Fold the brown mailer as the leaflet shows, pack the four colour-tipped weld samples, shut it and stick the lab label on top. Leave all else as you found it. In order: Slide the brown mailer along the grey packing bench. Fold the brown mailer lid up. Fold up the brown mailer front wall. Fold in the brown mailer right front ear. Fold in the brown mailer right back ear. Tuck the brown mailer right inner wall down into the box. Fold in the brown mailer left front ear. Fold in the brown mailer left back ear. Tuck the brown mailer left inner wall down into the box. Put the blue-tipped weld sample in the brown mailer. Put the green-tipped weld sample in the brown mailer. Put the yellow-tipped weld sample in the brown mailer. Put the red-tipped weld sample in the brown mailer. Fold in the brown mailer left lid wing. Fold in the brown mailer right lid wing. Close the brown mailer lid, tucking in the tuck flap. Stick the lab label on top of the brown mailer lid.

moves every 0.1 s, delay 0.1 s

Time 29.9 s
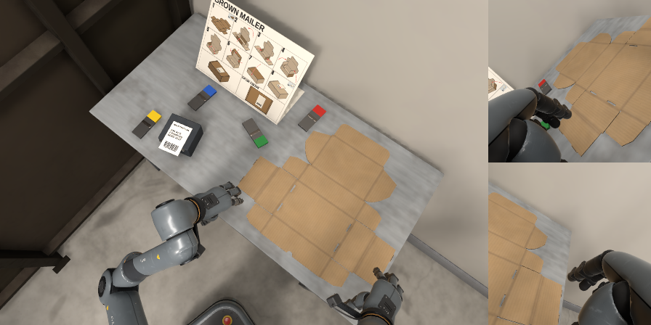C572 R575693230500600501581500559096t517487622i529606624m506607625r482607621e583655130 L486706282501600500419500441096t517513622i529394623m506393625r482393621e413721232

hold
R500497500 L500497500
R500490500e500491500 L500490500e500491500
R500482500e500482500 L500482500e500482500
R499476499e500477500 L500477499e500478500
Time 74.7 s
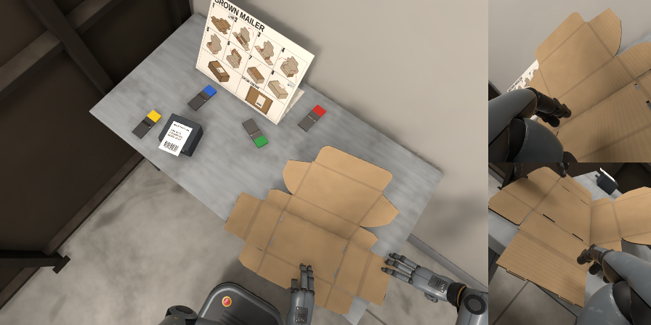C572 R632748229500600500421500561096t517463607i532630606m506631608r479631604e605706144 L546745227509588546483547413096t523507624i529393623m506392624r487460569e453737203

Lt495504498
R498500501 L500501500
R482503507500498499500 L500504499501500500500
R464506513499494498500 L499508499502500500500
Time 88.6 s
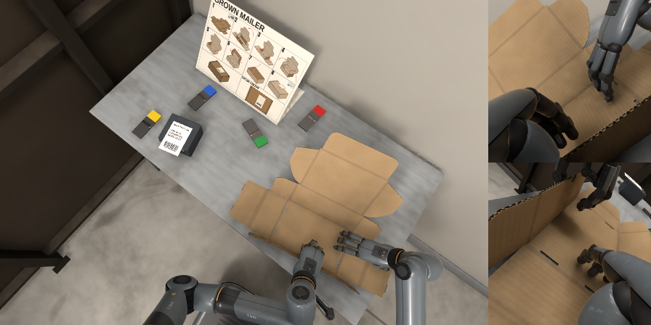C572 R600755250508600496414509550096t517463607i532630606m506626610r479631604e598711159 L554742247506599511455512412033t517478624i526429624m506428624r487460567e456731224

R504511506499500499500m500501500 L505496496502500499500
R503514502m500501500 L505496498502501499500
R501515500m500500501 L504497502502501499500
R500516501m500500502 L504498506502501499500
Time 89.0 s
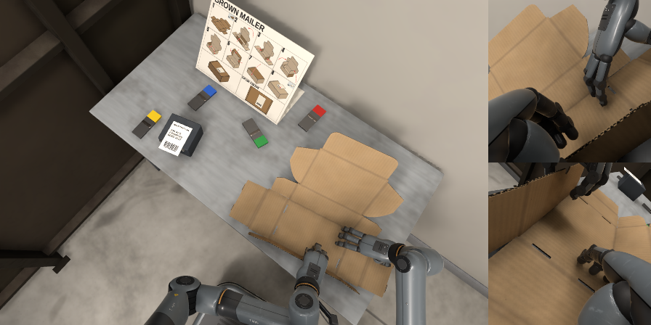C572 R602756252507600497414507550096t517463607i532630606m506630606r479631604e597711161 L556740245507599514454516413033t517478624i526429624m506428624r487460567e457730225

L506498511
R499513501 L508498517500501500500
Rm500498505 L509499521
Rm500497505 L510502522e506495510
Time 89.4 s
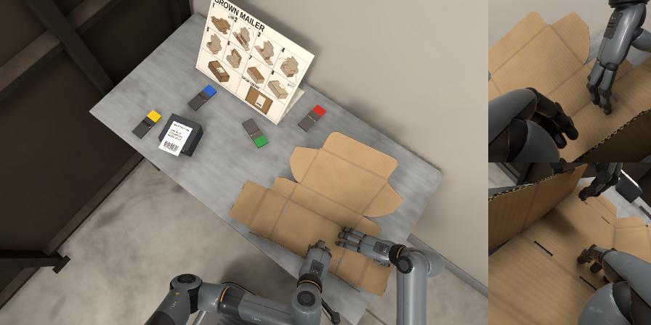C572 R602757253505600499414505550096t517463607i532630606m506632605r479631604e597711161 L558739249508598516453517414034t517479624i526429624m506428624r487460567e459729227

Ri500499501 L511504522501500499500e505495510
Rm500495506 L510507521e503496508
L510511519502500499500t501497499
Rm500495506 L509514518502500499500t501496499
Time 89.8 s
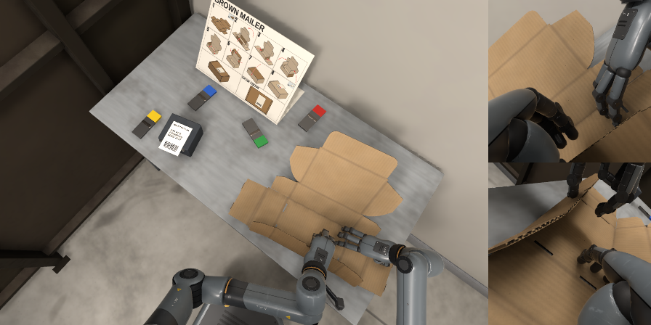C572 R602757253505600499414505550096t517463607i532630606m506633606r479631604e597711161 L563741257509598517453519414037t516481624i526429624m506428624r487460567e461727230

Rm500494506 L508515515501500499500t501495499
Rm500494506 L506515513t501494499
L505517511t502491499
Rm500493506 L504520510t502488499
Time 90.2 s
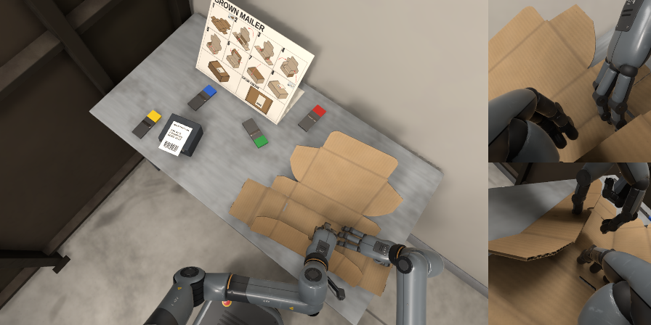C572 R602756253505600499414505551096t517463607i532630606m506633607r479631604e597711161 L565744262510598518453521414041t515486623i526429624m506428624r487460567e462727231

L503523510t504485499
L502525510t505483499
Rm500493505 L501526510t506481499
L501527510t507479499
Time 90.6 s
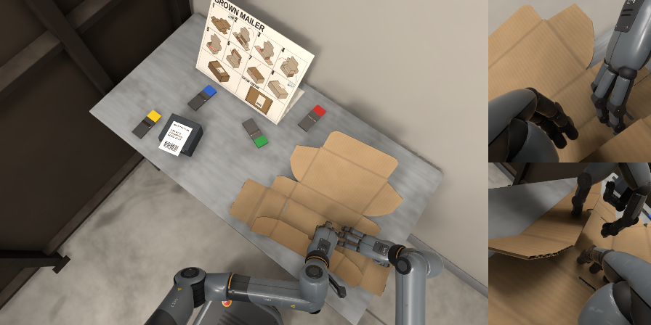C572 R601756253506600499415505552096t517463607i532630607m506632607r479631604e597711161 L566744262510598516453519414043t513487623i526429624m506428624r487460567e463726231

Rm500493505 Lt508477499
Rm500493505 L501527510t508476498
Lt509475498
Rm500493505 Lt510474497
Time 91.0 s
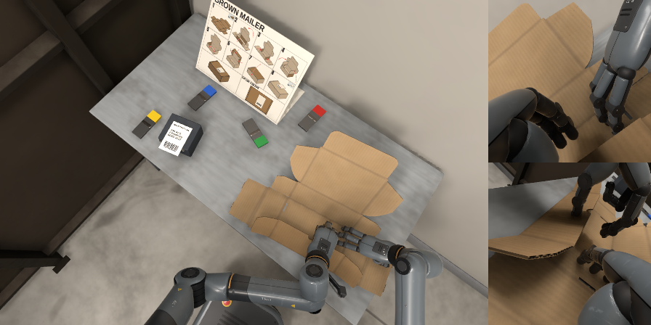C572 R601756253506600499415506552096t517463607i532630607m506632607r479631604e597711161 L566744262509598515452518414041t513486624i526429624m506428624r487460567e463726231

R504505505499500501500 L504505506499500501500i500497500m500498500
Lt511474496
Li500498500
Rm500496502 Lt504491498
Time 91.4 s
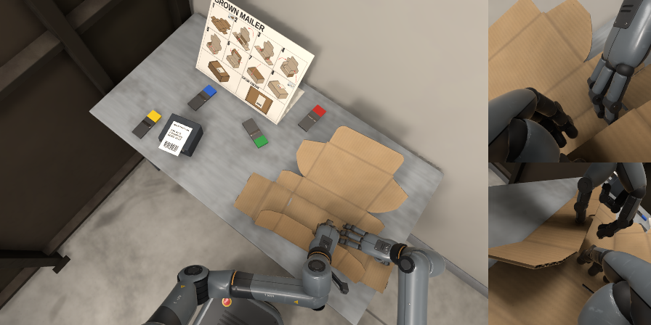C572 R602756255503600500415502553096t517463607i532630607m506629610r479631604e597712161 L567745263508599512451514414026t520469623i526426624m506426624r487460567e464726231

R498505498m500497502 Lt503494498
Rm500497501 Lt501498499
Rm500498501 Lt500501500
Rm500499501 L501504501t498497500i500501500m500502500
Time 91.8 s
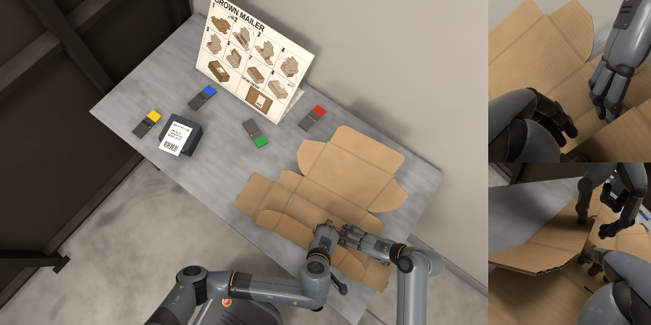C572 R602756254504600500415503553096t517463607i532630607m506628609r479631604e597711161 L567744263509599514452516414026t521469622i526426624m506426624r487460567e464726231

R500506500m500499501 L499501500502501499500t497499501i500504500m500505500
R500507500m500499501 L496497499503503499500t497500501
R500508500m500499501 L489497497501503501500t497499501i500504500m500505500
R499508500m500499501 L482499494498501502500t498498500i500504500m500505500
